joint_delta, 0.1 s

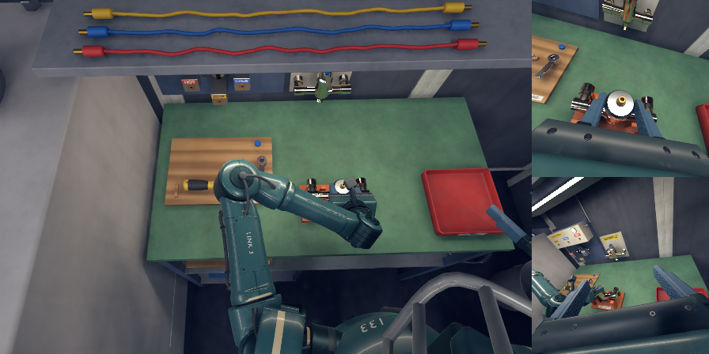R joints 36 57 9 144 -103 76 33, 391 -202 386, 79 54 -29, 53 -84 -12, 110. L joints 98 25 -110 124 -139 93 117, 468 91 140, 74 16 -65, 21 -98 0, 49. Torso joints 419. Base. Camera 88 240 994, 40 7 -91, 19 -98 1

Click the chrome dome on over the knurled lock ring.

R504500495498499500500500 L498502500497504493497491 B500500500
